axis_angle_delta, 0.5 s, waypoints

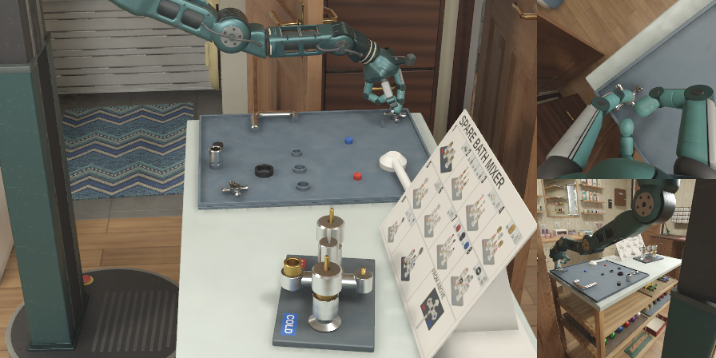R 794 52 41, 40 -10 -91, -84 -44 -32, 11, tips 0 2 151, 17 10 113, -17 10 113. Base. Camera 435 -1967 956, 1 88 -48, 100 -2 -1

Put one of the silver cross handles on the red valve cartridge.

position: 0.1 -4.7 -0.6; rotation: -0.45 0.88 -0.15 0.4; gripper: 1.0; thumb: 0.0 -0.3 0.2; index: 0.0 0.0 0.0; middle: 0.0 0.0 0.0
base: 0.0 0.0 0.0
